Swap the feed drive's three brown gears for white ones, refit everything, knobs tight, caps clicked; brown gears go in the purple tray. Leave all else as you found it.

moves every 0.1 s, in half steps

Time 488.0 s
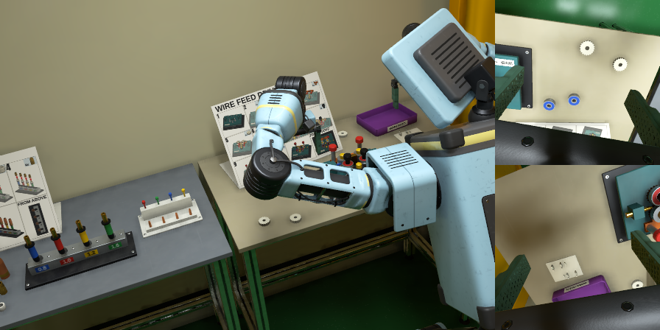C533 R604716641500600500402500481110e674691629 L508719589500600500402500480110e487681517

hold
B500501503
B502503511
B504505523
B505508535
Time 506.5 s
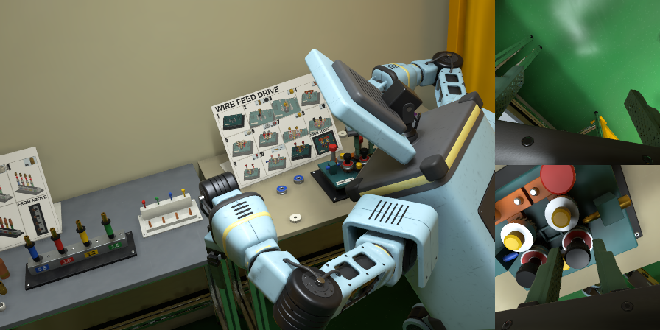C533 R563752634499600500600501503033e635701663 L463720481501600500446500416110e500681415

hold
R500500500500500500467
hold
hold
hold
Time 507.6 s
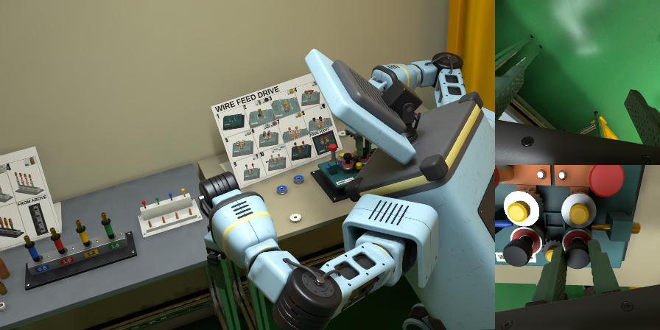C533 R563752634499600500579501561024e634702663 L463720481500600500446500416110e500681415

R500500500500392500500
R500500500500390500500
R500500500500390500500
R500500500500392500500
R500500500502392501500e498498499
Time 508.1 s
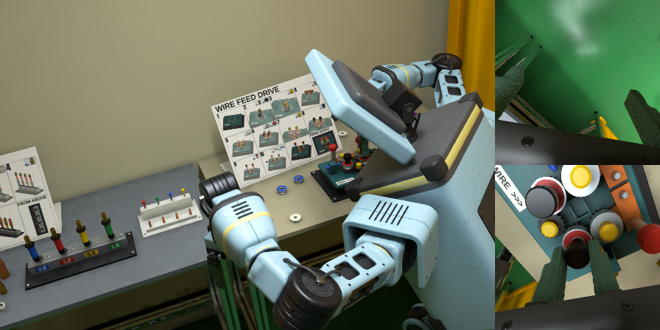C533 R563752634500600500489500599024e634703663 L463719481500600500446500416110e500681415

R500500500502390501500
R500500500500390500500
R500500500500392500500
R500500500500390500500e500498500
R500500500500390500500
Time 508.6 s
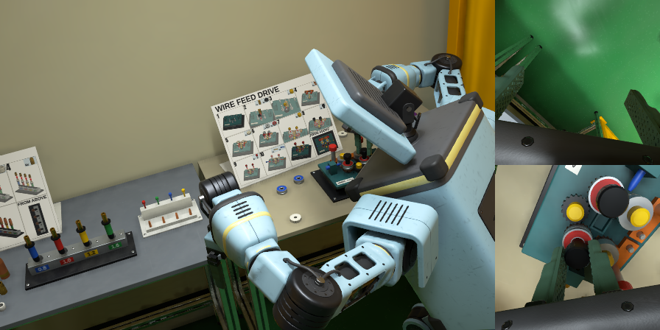C533 R563752634500600500409500542024e634703663 L463719481500600500446500416110e500681415

R500500500500392500500
R500500500499392502500
R500500500499390502500e504496498
R500500500500390500500
R500500500500392500500
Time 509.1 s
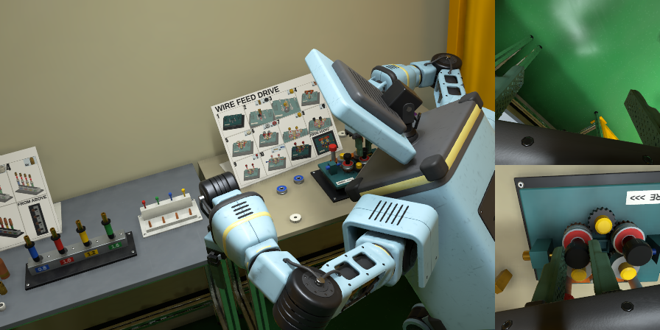C533 R563752634500600500417500445024e634703663 L463720481501600500446500416110e500681415

R500500500499392502500
R500500500499390502500
R500500500500390500500e498498499
R500500500499390502500
R500500500499398502514
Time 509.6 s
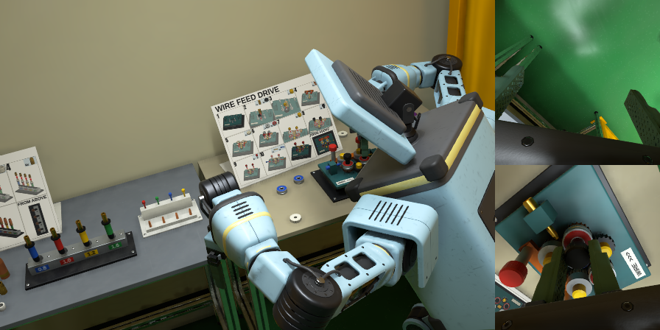C533 R563752634499600501503501400026e634704663 L463720481501600500446500416110e500681415

R500500500500436500508
hold
hold
R500500500500508500500
R500500500500546500500
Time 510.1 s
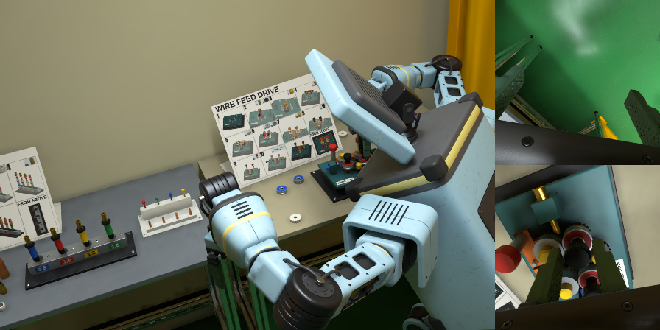C533 R563752634500600501515501401033e634704663 L463719481500600500446500416110e500681415

R500500500500586500500e498496499
R500500500500606500500
R500500500500608500500
R500500500500608500500e503494500
R499500502500610500500
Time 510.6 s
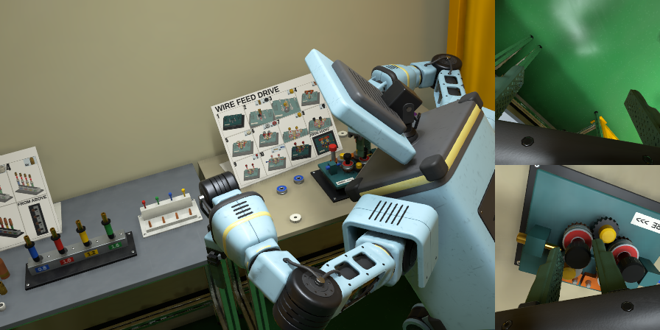C533 R563752634500600501427500432033e634703663 L463719481500600500446500416110e500681415

R498500499499610502500
R500500500500608500500
R500500500500608500500e503496500
R500500500500610500500
R500498500500610500500
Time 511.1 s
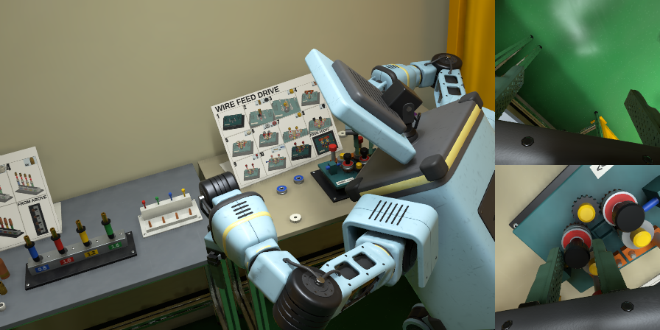C533 R563752634500600500404500528033e634703663 L463720481500600500446500416110e500681415

R500500500500608500500
R500500500500608500500e501492498
R500500500500610500500
R500500500500610500500
R501502498500608500500
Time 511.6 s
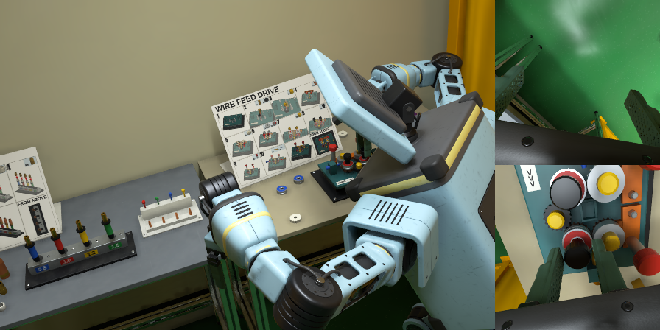C533 R563752634500600500474500596033e634702663 L463719481500600500446500416110e500681415

R500500500500608500500
R500500500500608500500e501494498
R500500500500610500500
R500498500500610500500
R500500500500608500500
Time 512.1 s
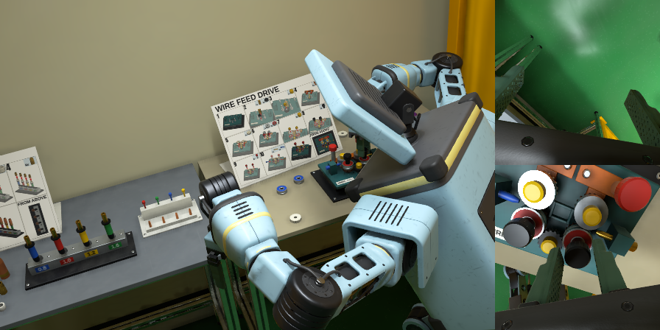C533 R563752634499600500568500573033e634702663 L463719481501600500446500416110e500681415

R500500500500608500500e503494500
R500500500500610500500
R500500500500602500500
R500502500500564500500
R500500500
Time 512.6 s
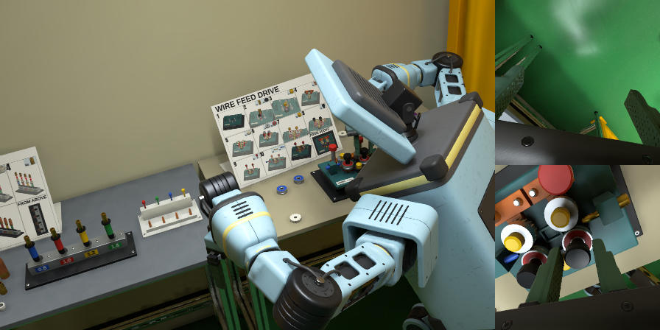C533 R563752634499600500600501502032e634702663 L463720481500600500446500416110e500681415

hold
R500500500500500500467
hold
hold
hold
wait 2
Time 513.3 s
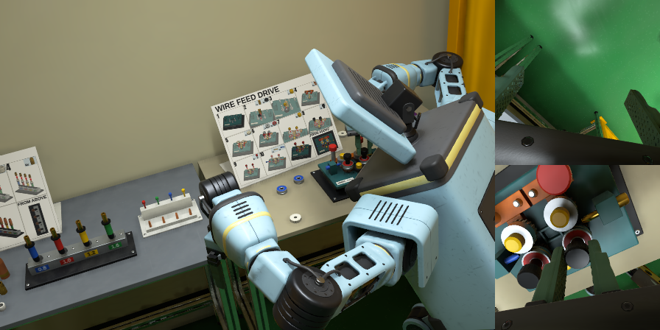C533 R563752634499600500600501502024e634702663 L463719481500600500446500416110e500681415

R500500500500454500500
R500500500500408500500e498498499
R500500500500392500500
R500500500500392500500
R500500500500392500500
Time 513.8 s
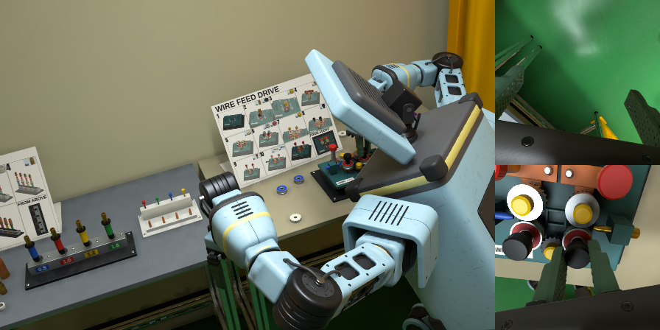C533 R563752634499600500572501569024e634702663 L463719481501600500446500416110e500681415

R500500500500392500500e500498500
R500500500500390500500
R500500500500390500500
R500500500500390500500
R500500500500392500500e500500500
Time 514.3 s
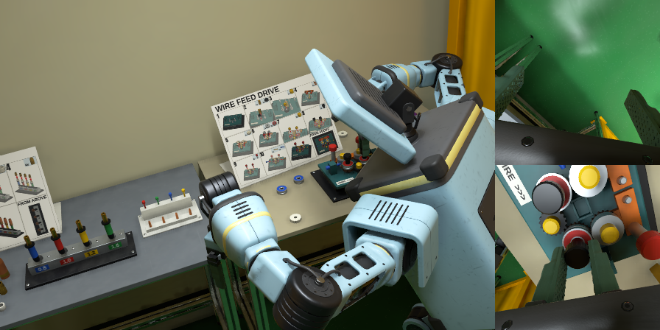C533 R563752634500600500479500598024e634703663 L463720481500600500446500416110e500681415

R500500500500392500500
R500500500502390501500
R500500500500390500500e500498500
R500500500500392500500
R500498500499392502500
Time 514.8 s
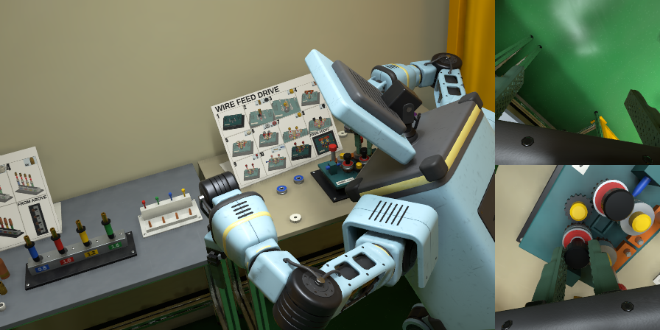C533 R563752634500600500406500533024e634703663 L463719481500600500446500416110e500681415

R500498500500390500500
R500498500500390500500e500498500
R500498500499390502500
R500498500499392502500
R500498500500392500500
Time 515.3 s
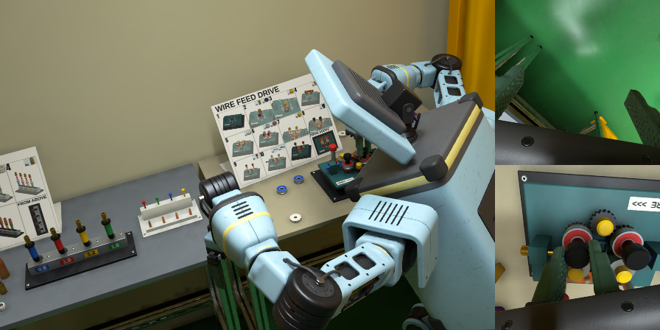C533 R563752634500600500423500437024e634704663 L463720481500600500446500416110e500681415

R500498500500390500500e500498500
R500498500499390502500
R500498500499392502500
R500498500500398500514
R500498500500436500509e503498500
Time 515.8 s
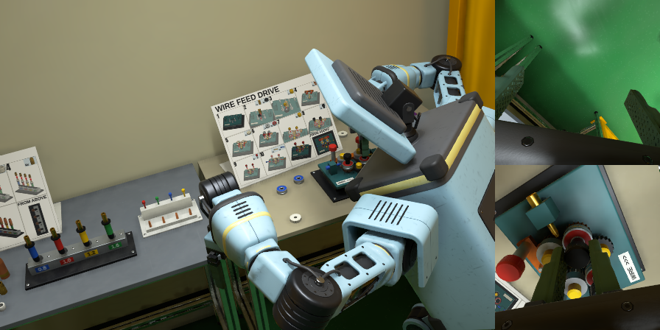C533 R563751634500600501512501401032e634704663 L463720481500600500446500416110e500681415

R500500500
hold
R500500500500508500500
R500500500500544500500
R500500500500584500500
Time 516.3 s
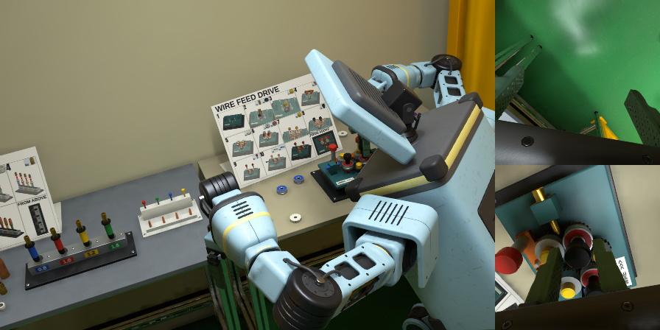C533 R563751634500600501508501400033e634704663 L463719481500600500446500416110e500681415

R500500500500604500500e503494500
R500500500500608500500
R500500500499608502500
R500502500499608502500
R500500500500608500500e503496500
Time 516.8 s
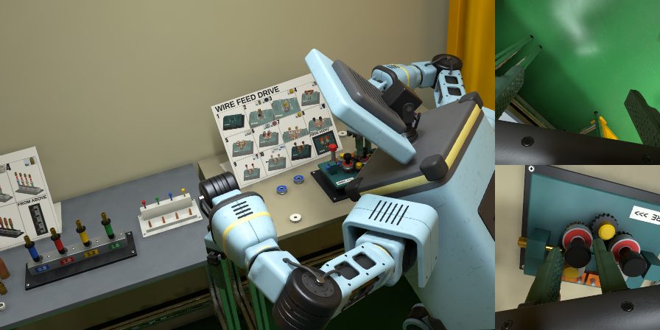C533 R563752634499600500420500439033e634704663 L463720481500600500446500416110e500681415

R500500500500608500500
R498500499500608500500
R500500500498608499500
R500500500500608500500e503494500
R500500500500606500500
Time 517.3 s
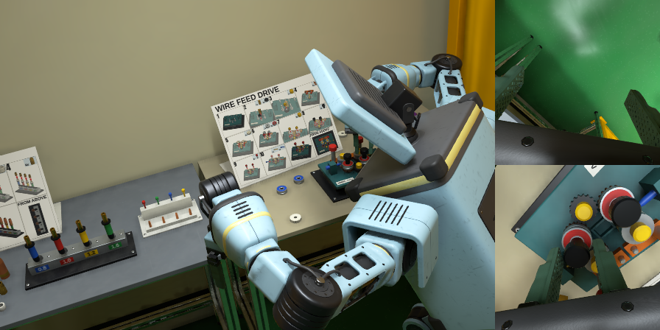C533 R563752634500600500406500535033e634703663 L463719481500600500446500416110e500681415

R500500500500606500500
R500500500500608500500
R500500500500608500500e501494498
R500500500500608500500
R500500500500608500500
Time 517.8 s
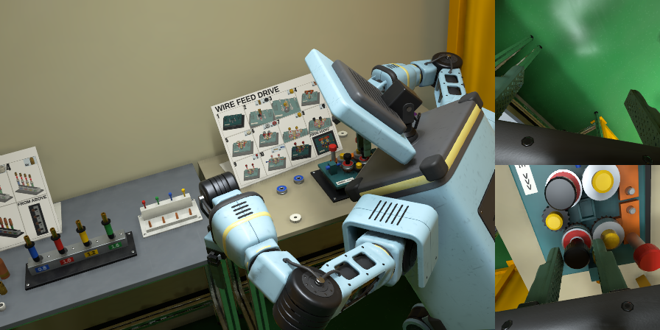C533 R563752634499600500480500598033e634702663 L463720481501600500446500416110e500681415

R500500500500608500500
R500500500500608500500e503496500
R500500500500608500500
R501500498500606500500
R500500500500606500500
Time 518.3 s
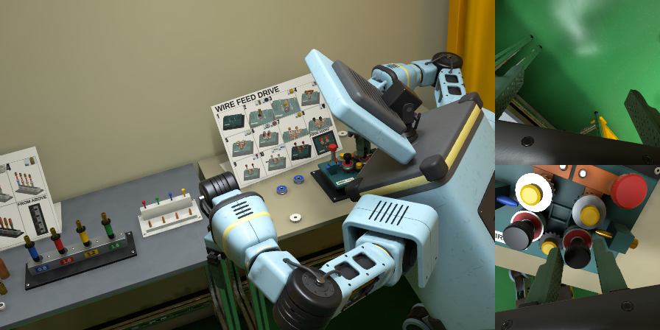C533 R563752634499600500572500569033e634702663 L463719481500600500446500416110e500681415

R500500500500608500500e498496499
R500500500500608500500
R500498500500608500500
R500500500500600500500e498492499
R500500500500564500500
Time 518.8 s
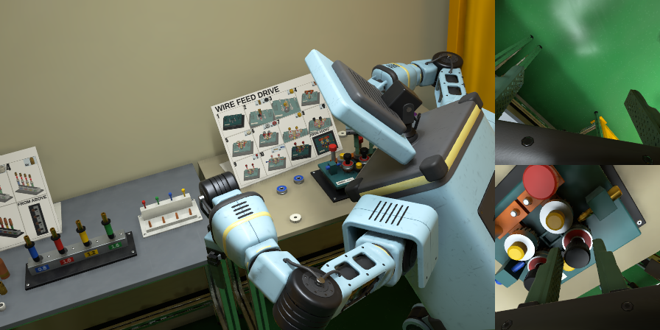C533 R563751634499600501597501478033e634701663 L463719481500600500446500416110e500681415

R500500500
hold
R500500500498500499467
hold
hold
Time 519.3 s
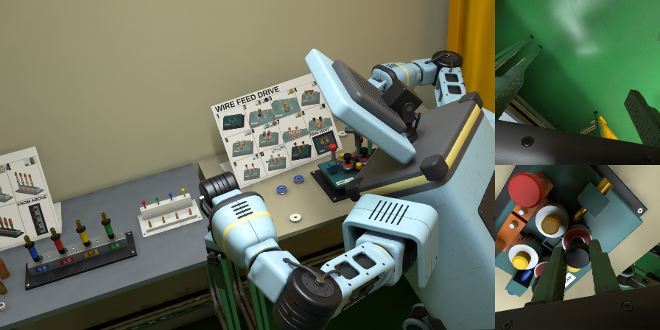C533 R563751634500600500595500468025e634701663 L463720481500600500446500416110e500681415

hold
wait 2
R500500500500454500500
R500500500500408500500
R500500500500392500500
R500500500500392500500e504500501
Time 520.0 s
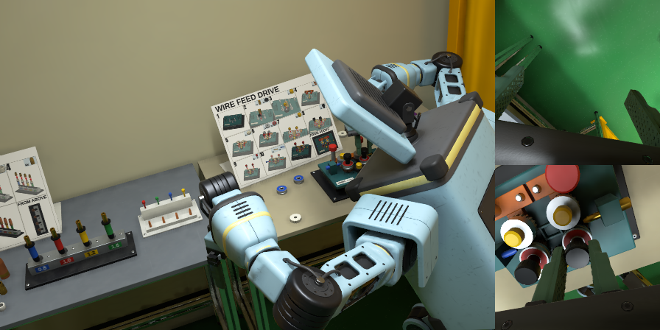C533 R563751634500600500598500521024e634702663 L463719481500600500446500416110e500681415

R500498500500392500500
R500498500500390500500
R500498500499390502500
R500498500499392502500e506498499
R500498500500392500500
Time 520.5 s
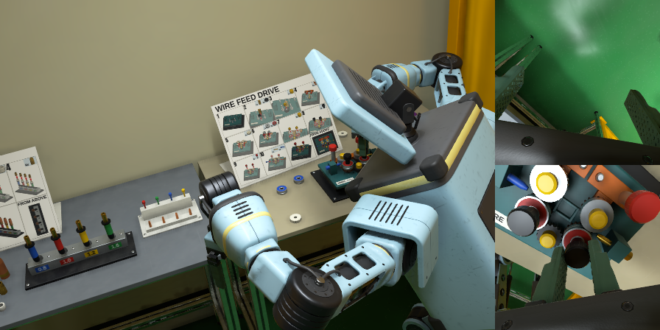C533 R563751634500600500534500594024e634702663 L463719481500600500446500416110e500681415

R500498500500390500500
R500498500499390502500
R500498500499392502500e506500499
R500498500500392500500
R500496500500390500500
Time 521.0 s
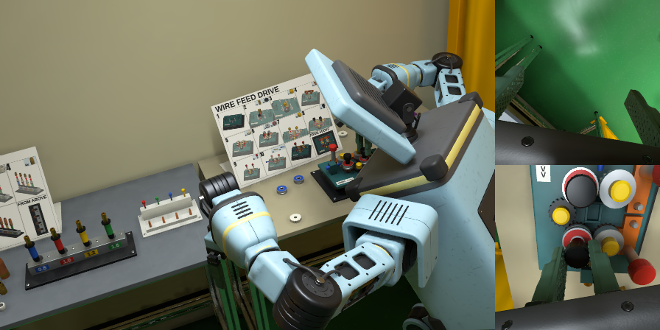C533 R563751634500600500437499578024e634702663 L463720481501600500446500416110e500681415

R500496500500390500500
R500496500500392500500e500500500
R500496500500392500500
R500496500500390500500
R500496500500390500500e498496499
